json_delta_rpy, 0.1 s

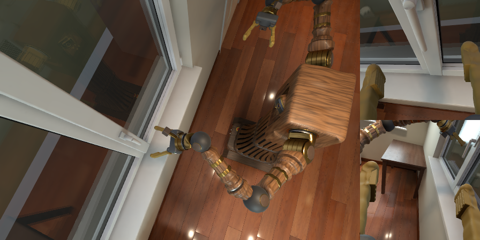R 361 -133 1437, 5 100 -7, 100 -5 -2, 100. L 624 430 1402, 85 22 -47, 25 -97 0, 100. Camera 401 493 2179, 20 -23 -95, -93 -36 -11

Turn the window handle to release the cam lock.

{"left": {"position": {"x": 9.1, "y": 1.9, "z": -6.8}, "rotation": {"roll": -0.1, "pitch": 0.5, "yaw": 0.3}, "grip": 0.89}}
